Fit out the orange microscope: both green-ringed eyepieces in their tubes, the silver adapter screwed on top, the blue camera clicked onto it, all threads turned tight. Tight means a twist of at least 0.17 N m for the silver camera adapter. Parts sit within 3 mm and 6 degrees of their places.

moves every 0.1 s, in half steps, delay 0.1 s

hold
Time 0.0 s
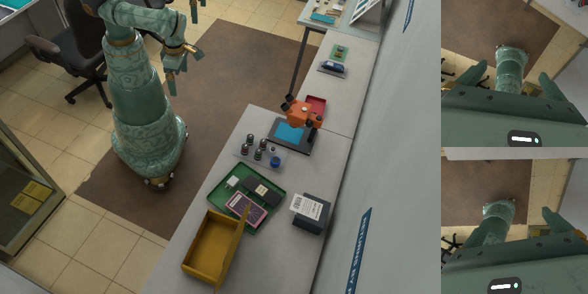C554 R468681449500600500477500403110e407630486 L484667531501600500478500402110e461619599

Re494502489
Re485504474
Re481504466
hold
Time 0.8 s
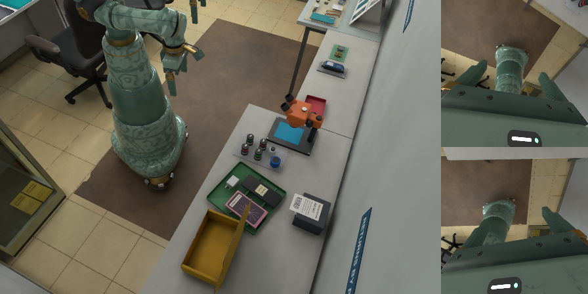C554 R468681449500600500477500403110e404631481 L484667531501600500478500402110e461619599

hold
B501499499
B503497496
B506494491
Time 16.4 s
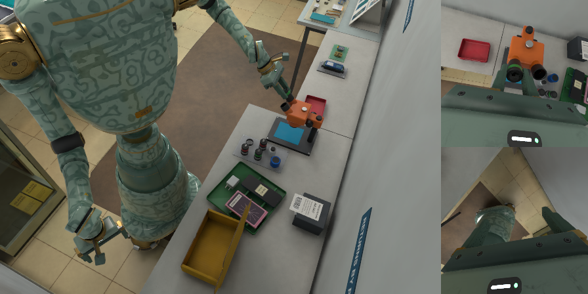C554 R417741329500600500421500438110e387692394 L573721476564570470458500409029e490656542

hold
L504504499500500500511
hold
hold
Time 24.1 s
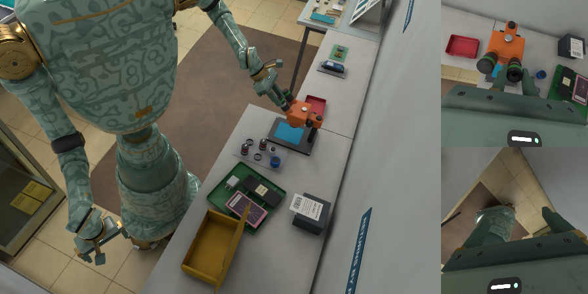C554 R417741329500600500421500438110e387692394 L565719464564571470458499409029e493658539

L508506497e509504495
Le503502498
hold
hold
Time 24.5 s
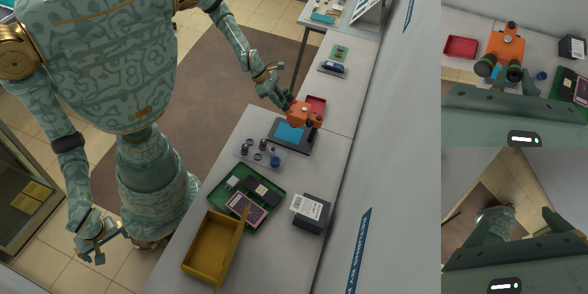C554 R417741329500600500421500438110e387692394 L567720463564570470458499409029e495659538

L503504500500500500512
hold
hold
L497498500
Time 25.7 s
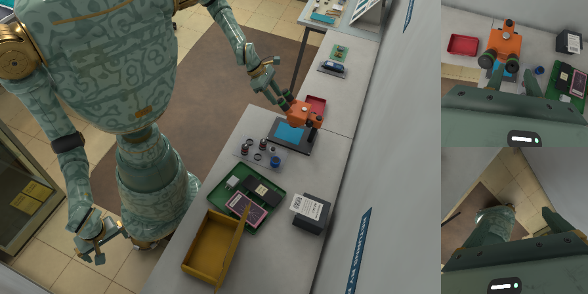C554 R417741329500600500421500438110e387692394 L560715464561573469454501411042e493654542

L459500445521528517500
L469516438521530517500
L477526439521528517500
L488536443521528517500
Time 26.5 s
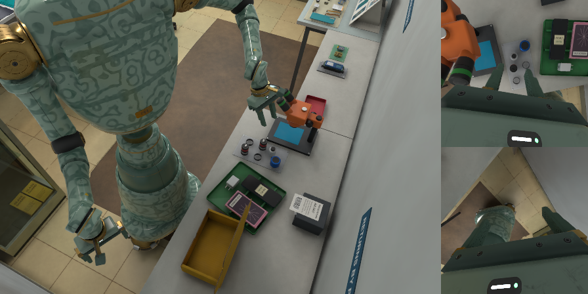C554 R417741329500600500421500438110e387692394 L552725443530592476422509438044e523652526

L517558476520528515500
L521560481519528518500
L523562487519526518500
L522562493520526515500
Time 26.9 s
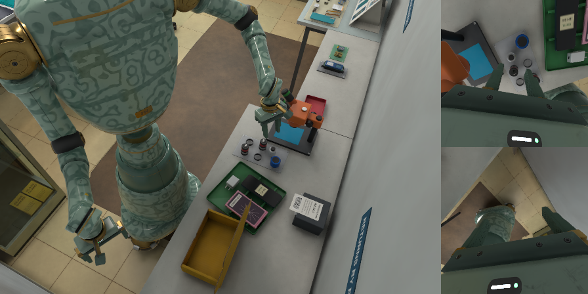C554 R417741329500600500421500438110e387692394 L556738438514598485411506456044e527660513

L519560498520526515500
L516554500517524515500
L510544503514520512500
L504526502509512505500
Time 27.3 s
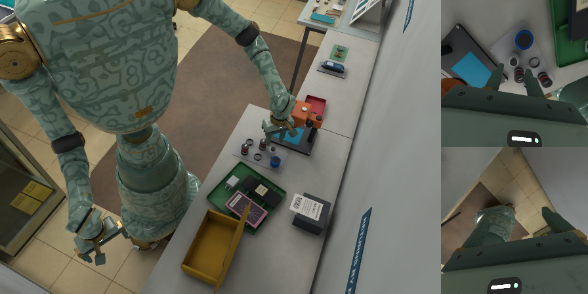C554 R417741329500600500421500438110e387692394 L560750437501600497404500473044e528667500

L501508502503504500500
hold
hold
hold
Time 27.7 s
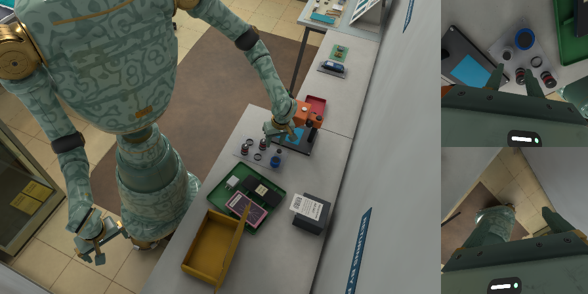C554 R417741329500600500421500438110e387692394 L560752438500600499403500476044e528669496

hold
L519506492
L539518485
L538532483
L523546490500500497500
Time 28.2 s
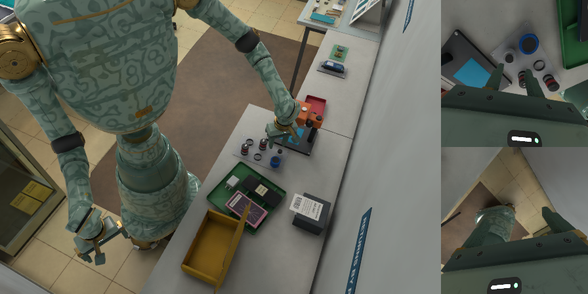C554 R417741329500600500421500438110e387692394 L564754436500600499403500476044e528670492

L509548495
L503542500
L498534501
L498524501
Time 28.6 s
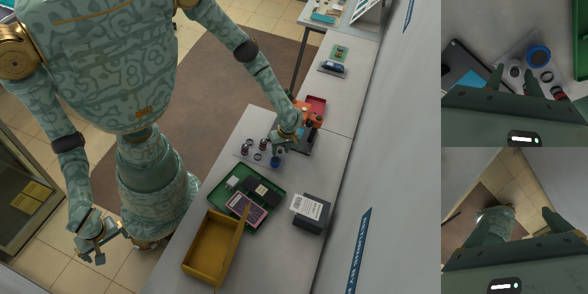C554 R417741329500600500421500438110e387692394 L568764435500600499403500476044e526673483

L500512500
hold
hold
L500500500500500500460
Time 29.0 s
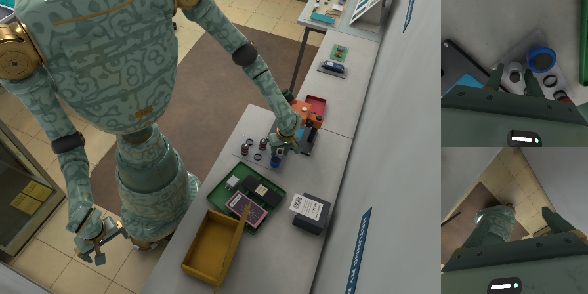C554 R417741329500600500421500438110e387692394 L568767435501600499403501476044e525674481

L500500500500500500460
L499500498500500500465
hold
hold
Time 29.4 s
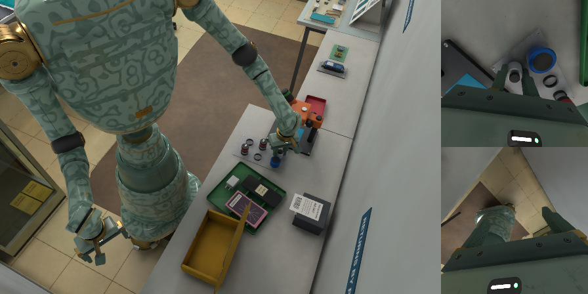C554 R417741329500600500421500438110e387692394 L568767435501600500403501476030e525674481

hold
L500474500
L500444500500498500500
L502418499500488500500
L502404496500478503500
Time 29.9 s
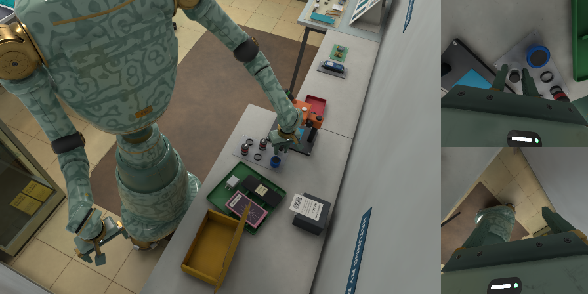C554 R417741329500600500421500438110e387692394 L568760434501600499403501475030e527673485

L508398497500468503500
L512398503501462502500
L520400515500460500500
L527406527500462500500
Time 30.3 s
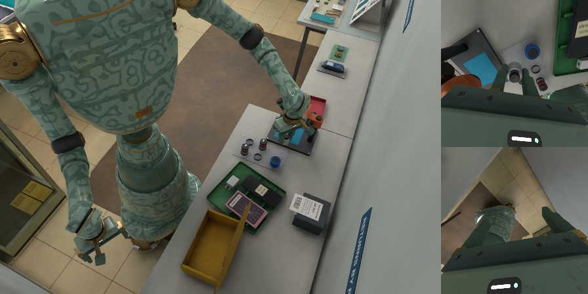C554 R417741329500600500421500438110e387692394 L569739434501600499412501453030e531666494

L534410540501462502500
L540416547501460502500
L542424556498460501500
L545430564498460501500
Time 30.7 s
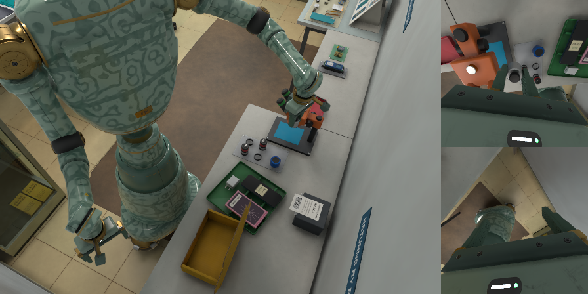C554 R417741329500600500421500438110e387692394 L576721443501600500428500430030e536655502

L546442568501462502500
L546454568501464502500e504454535
L536480556500470500500e500474523
L525500539502472499500
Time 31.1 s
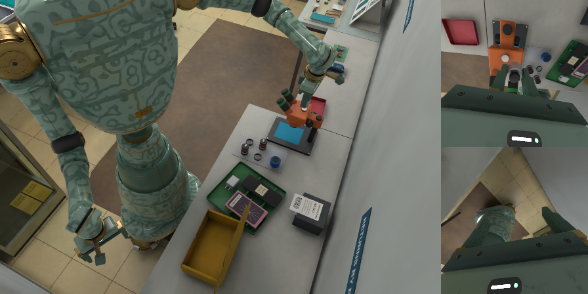C554 R417741329500600500421500438110e387692394 L586710457500600499450499414030e539644511

L512506521502448499500
L503504508500418500500
L500500500500404500500
L500498500500400500500
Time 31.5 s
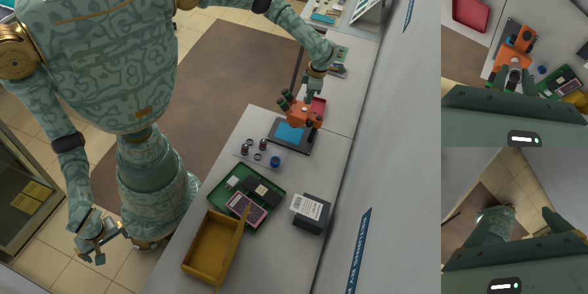C554 R417741329500600500421500438110e387692394 L588711461500600500492500400030e539642513

L500498500500400500500
L500498500499402498500
L498498501500400500500
L498500501500400500500e500500500
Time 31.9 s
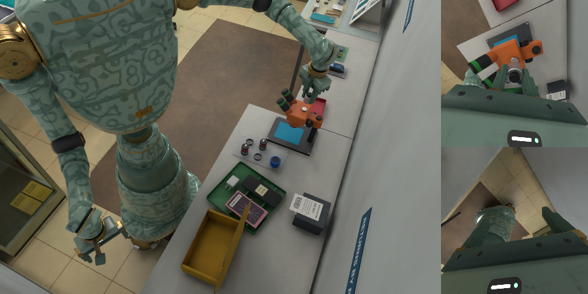C554 R417741329500600500421500438110e387692394 L588711461501600500559499419030e539640513

L499500498500400500500
L499500498500406500500
L500498500500438500500
hold
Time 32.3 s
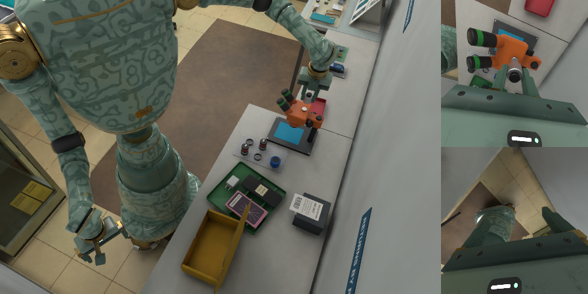C554 R417741329500600500421500438110e387692394 L588711461500600500597500475030e539640513

hold
hold
L499520498
L499540498499500498500
L498546501
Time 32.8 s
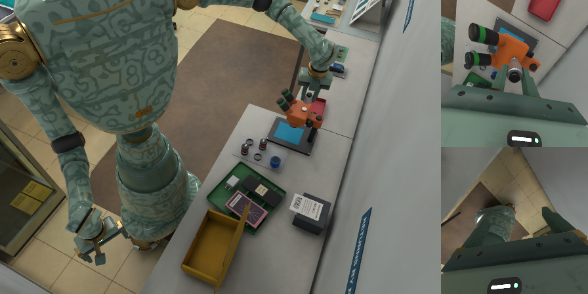C554 R417741329500600500421500438110e387692394 L588713461500600500598500479030e539640512

L498540501
L500530500
L500520500
L500514500
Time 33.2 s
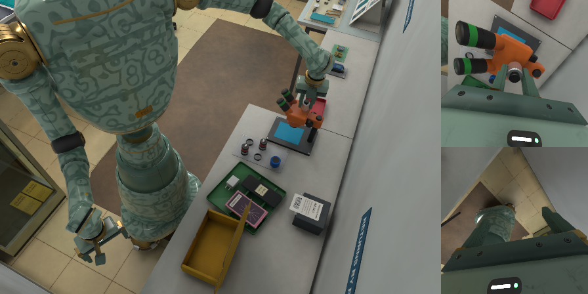C554 R417741329500600500421500438110e387692394 L588722461501600499598499479030e538646510

L498514501
hold
L498506501
hold
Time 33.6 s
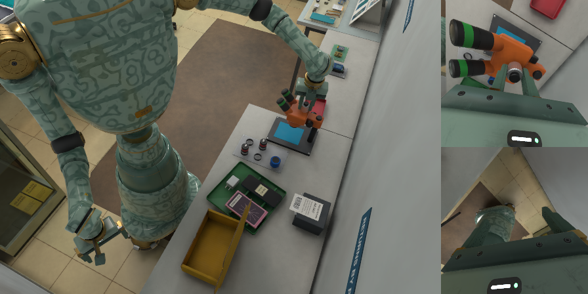C554 R417741329500600500421500438110e387692394 L588723461501600499598499479030e538647509

hold
L498506501502544499500
L498506501502588499500
L498506501502608499500
L498506501502610499500
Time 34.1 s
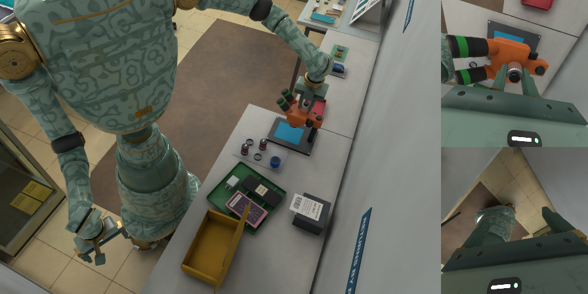C554 R417741329500600500421500438110e387692394 L588723461501600499587499451030e538647509

L498506501502612499500
L498506501502614499500
L500506500502614499500e496512498
L500506500502612499500
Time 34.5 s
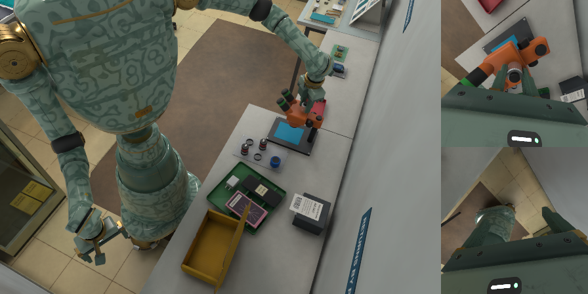C554 R417741329500600500421500438110e387692394 L588723461500600499525499403030e538647509

L500506500502610499500
L500506500502610499500
L500506500502612499500
L500506500502614499500
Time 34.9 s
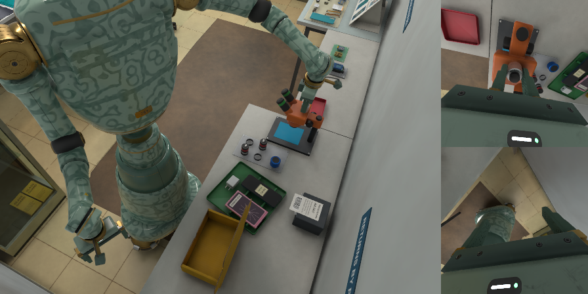C554 R417741329500600500421500438110e387692394 L588723461500600499449500414030e537648509

L500506500500612497500
L499506498499610498500
L499506498502612499500
L499506498500612497500
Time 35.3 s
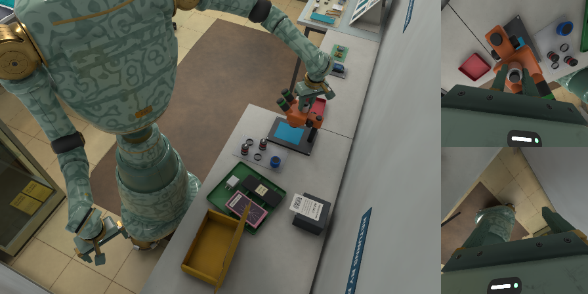C554 R417741329500600500421500438110e387692394 L588723461500600499403500477030e537648509

L499506498499612498500
L499506498499612498500
L499506498499614498500e494510499
L499506498499612498500
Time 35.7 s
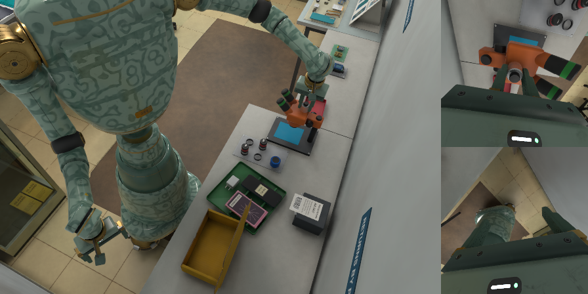C554 R417741329500600500421500438110e387692394 L588723461500600500416500554030e537649509

L497504500499612498500
L497504500499612498500
L497504500500610500500
L497504500500610500500
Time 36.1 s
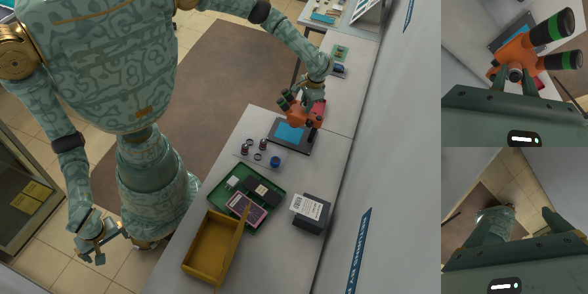C554 R417741329500600500421500438110e387692394 L588724461500600500481500598030e537649509

L497504500500612500500
L497504500500614500500
L497504500500612500500
L497504500500606500500
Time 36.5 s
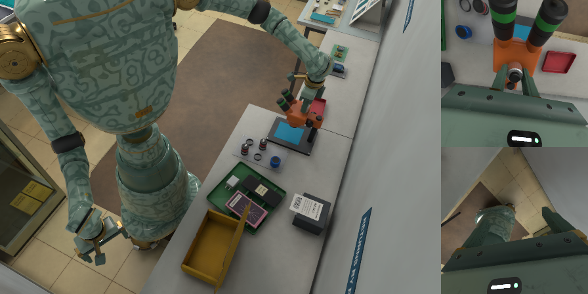C554 R417741329500600500421500438110e387692394 L588724461501600500557500582030e537650509

L498504501500566500500
L498504501500528500500
hold
hold
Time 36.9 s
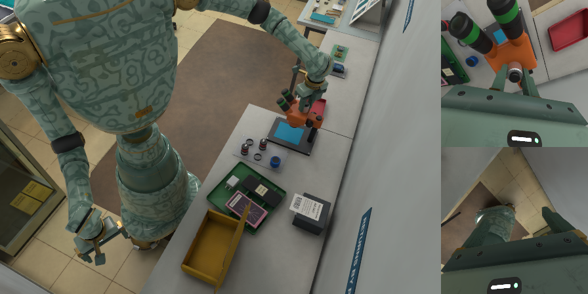C554 R417741329500600500421500438110e387692394 L588724461501600499589500545030e537650509

L498504501500500500511
hold
hold
hold
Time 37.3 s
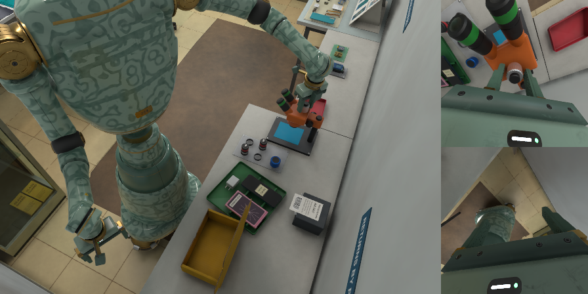C554 R417741329500600500421500438110e387692394 L588724461501600500590500545041e537650509

L498498501500492500500
L498498501500454500500
L500498500500412500500e497504500
L500498500500390500500
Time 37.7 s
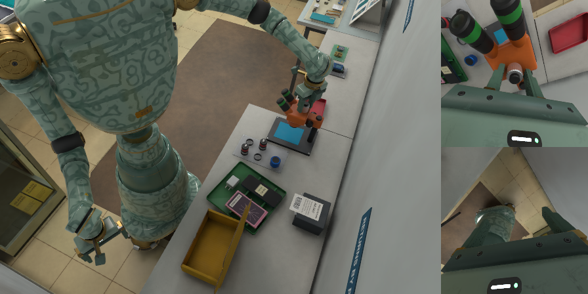C554 R417741329500600500421500438110e387692394 L588724461501600500583500556041e537650509

L498498501500386500500
L500498500500384500500
L500498500500386500500
L500498500500386500500
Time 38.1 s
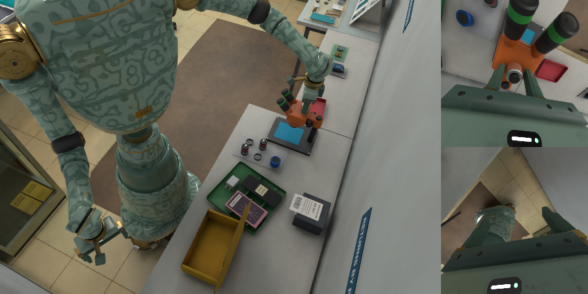C554 R417741329500600500421500438110e387692394 L588724461501600500516500599041e537650509

L500496500499386498500
L500498500499384498500
L498498501500384500500
L499500498498386501500
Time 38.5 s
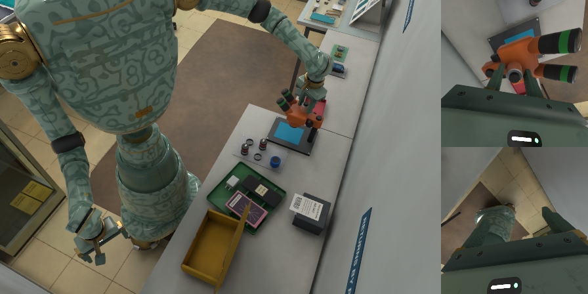C554 R417741329500600500421500438110e387692394 L588724461501600499439501579041e537649509

L499500498498386501500
L500500500500386500500
L500498500500386500500
L500498500500384500500e499504498
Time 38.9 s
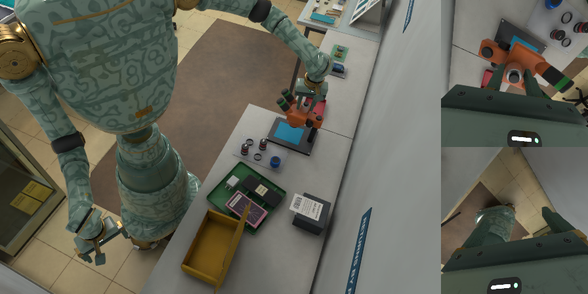C554 R417741329500600500421500438110e387692394 L588724461501600499400501508041e537648509

L498498501498384501500
L498500501498386501500
L500500500500386500500
L500500500500386500500
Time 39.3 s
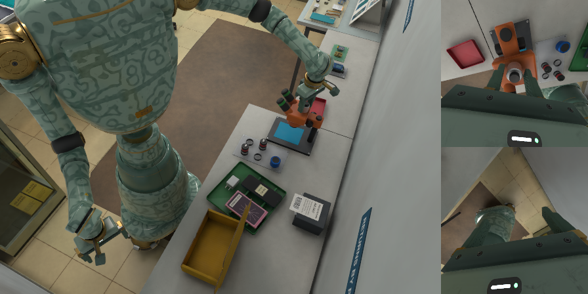C554 R417741329500600500421500438110e387692394 L588724461501600499427500431041e537648509

L500498500500386500500
L498498501500386500500
L498500501500386500500
L500500500498384501500
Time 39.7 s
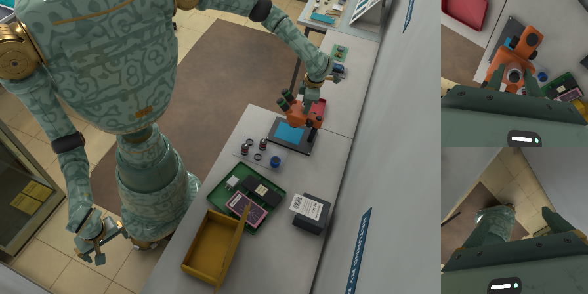C554 R417741329500600500421500438110e387692394 L588724461501600500501500400041e538648509

L500498500498384501500
L500498500500386500500
L500498500500386500500
L500500500499386498500
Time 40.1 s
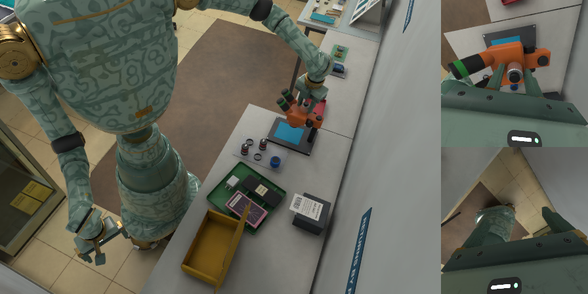C554 R417741329500600500421500438110e387692394 L588724461500600500575500434041e538647509

L498500501500392500500e498504501
L498500501500432500500
L499498498500474500500
L500498500
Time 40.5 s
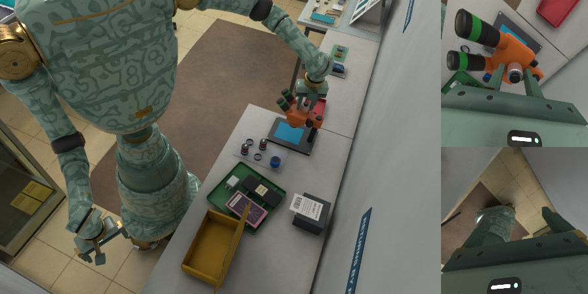C554 R417741329500600500421500438110e387692394 L588724461500600499600500497041e538647509

L500500500500500500460
hold
hold
hold
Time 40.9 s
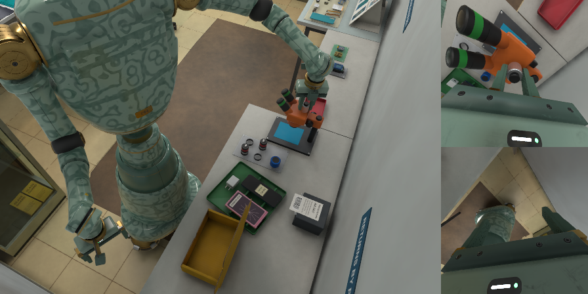C554 R417741329500600500421500438110e387692394 L588724461500600499600500499030e538647509

L497500500500508500500
L497500500500546500500
L497500500500588500500
L497500500500610500500
L497500500500616500500
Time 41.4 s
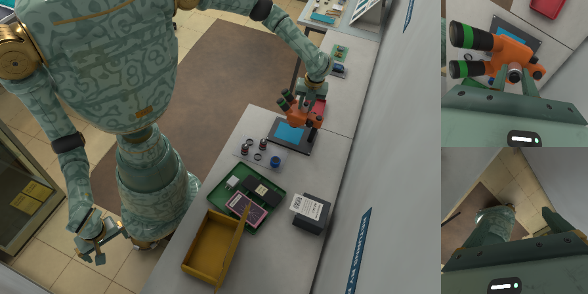C554 R417741329500600500421500438110e387692394 L588724461501600499595499469030e538647509

L497500500500616500500
L497500500500616500500
L497500500500616500500
L498498501500616500500
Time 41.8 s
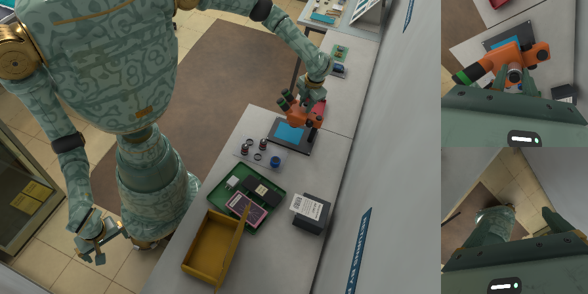C554 R417741329500600500421500438110e387692394 L588724461500600499541499409030e538647509

L498498501500616500500
L497498500500614500500
L497498500500614500500
L497498500500616500500
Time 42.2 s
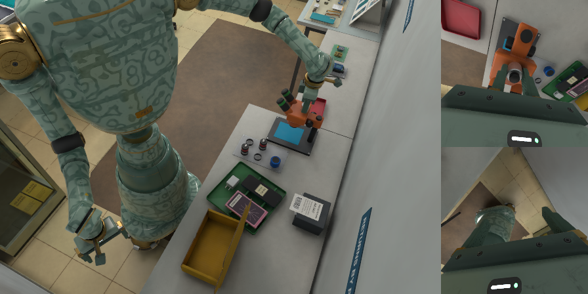C554 R417741329500600500421500438110e387692394 L588724461500600499461500408030e538648509

L498498501500616500500
L498498501500616500500
L498498501500616500500e496508501
L498498501500614500500
